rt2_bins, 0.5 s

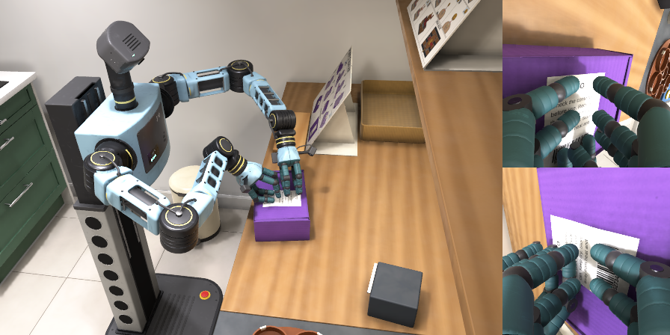R 482 -33 960, 68 11 -72, -71 -12 -69, 10, tips 18 -14 131, 19 11 130, -19 11 130, -19 -13 131. L 538 -15 962, 22 -65 -72, 21 -69 69, 11, tips 18 13 131, 19 -14 131, -19 -14 131, -19 14 131. Base. Camera 673 -1121 1838, -19 80 -58, 98 19 -6

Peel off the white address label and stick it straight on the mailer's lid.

0 116 125 126 128 128 128 225 128 128 128 128 130 129 128 130 128 128 128 128 123 127 130 128 128 128 179 128 128 128 128 128 128 128 128 128 128 128 128 128 128 128
